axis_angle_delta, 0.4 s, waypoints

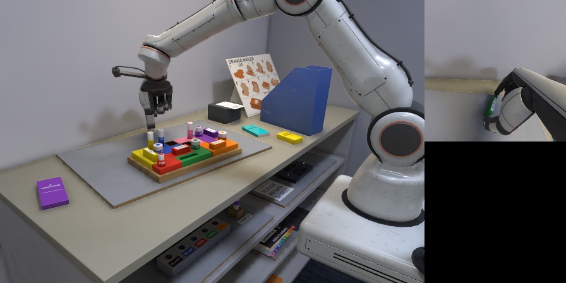R 787 11 798, -1 0 -100, 75 -66 0, 45, tips 21 21 177, 21 112 178, 9 62 105, -14 57 94, -30 56 85. Base. Camera 13 748 1158, 53 -76 -36, -81 -58 3

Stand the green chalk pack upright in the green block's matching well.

position: 0.0 0.0 0.0; gripper: 2.9; thumb: 0.0 1.0 0.0; index: 0.0 -1.1 0.0; middle: 0.0 0.0 -0.1; ring: 0.0 0.0 0.0; little: 0.0 0.0 -0.1
base: 0.0 0.0 0.0
